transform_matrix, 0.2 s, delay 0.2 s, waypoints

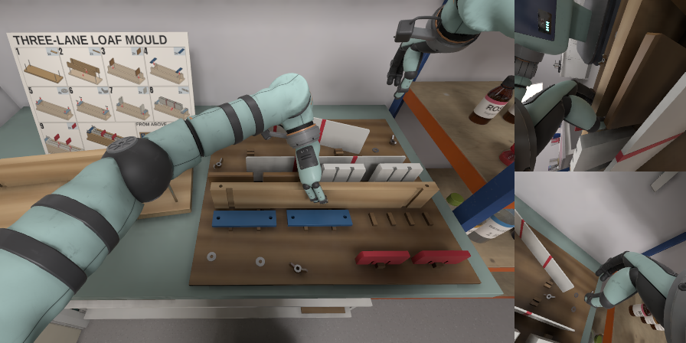R 580 -270 231, 0 0 -100, 98 -17 0, 36, tips 13 15 104, 17 64 105, 3 63 105. L 453 -132 59, 0 -45 -89, 100 0 0, 16, tips 13 -25 104, 17 -54 105, 3 -54 105. Base. Head 0 40. Camera 165 -2 466, 65 0 -76, 0 -100 0
right matrix: 0.173 0.985 -0.002 0.580 0.985 -0.173 0.000 -0.270 -0.001 -0.002 -1.000 0.231; gripper: 0.036; thumb: 0.013 0.015 0.104; index: 0.017 0.064 0.105; middle: 0.003 0.063 0.105
left matrix: -0.003 1.000 0.002 0.453 0.893 0.004 -0.451 -0.132 -0.451 0.000 -0.893 0.059; gripper: 0.016; thumb: 0.013 -0.025 0.104; index: 0.017 -0.054 0.105; middle: 0.003 -0.054 0.105
base: 0.000 0.000 0.000
head: 0.000 0.699

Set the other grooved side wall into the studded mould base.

right matrix: 0.173 0.985 -0.002 0.579 0.985 -0.173 -0.001 -0.270 -0.001 -0.002 -1.000 0.231; index: 0.017 0.065 0.105; middle: 0.003 0.064 0.105
left matrix: -0.014 1.000 0.003 0.453 0.891 0.014 -0.454 -0.132 -0.454 -0.004 -0.891 0.069; gripper: 0.000; thumb: 0.018 -0.061 0.085; index: 0.017 -0.030 0.094; middle: 0.003 -0.041 0.100
head: -0.001 0.699
